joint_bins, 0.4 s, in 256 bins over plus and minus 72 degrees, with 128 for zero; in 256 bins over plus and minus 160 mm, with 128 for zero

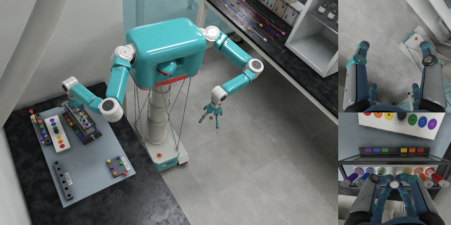R joints 74 37 127 132 106 86 -127, 54 -561 155, 0 1 -100, -85 52 1, 13, tips 0 -13 122, 13 0 123, 0 13 123, -13 0 123. L joints 68 43 -71 111 -104 88 -10, 394 138 152, 0 0 -100, 0 -100 0, 126, tips 0 73 123, 73 0 123, 0 -73 123, -73 0 123. Torso joints 504. Base. Camera 1141 -641 1483, -52 33 -79, 44 89 9

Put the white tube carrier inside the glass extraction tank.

124 127 136 125 135 125 129 0 128 128 128 128 128 128 128 128 128 128 128 128 128 128 128 128 128 128 128 255 128 128 128 128 128 128 128 128 128 128 128 128 128 128 128 128
